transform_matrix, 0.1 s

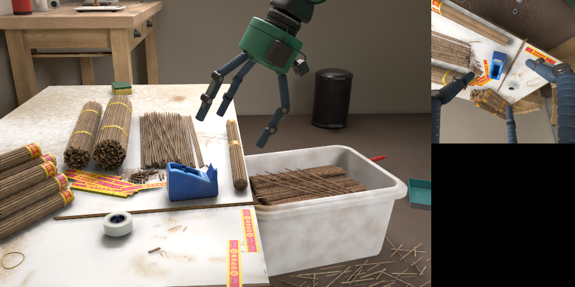R 503 -259 148, 47 7 -88, -83 38 -41, 128. Camera 532 471 409, -1 -93 -37, -100 2 -1
matrix: -0.305 -0.829 0.468 0.503 -0.922 0.381 0.074 -0.259 -0.239 -0.409 -0.880 0.148; gripper: 0.128

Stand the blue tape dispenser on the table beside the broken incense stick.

matrix: -0.305 -0.829 0.468 0.507 -0.922 0.381 0.074 -0.260 -0.239 -0.409 -0.880 0.142; gripper: 0.105
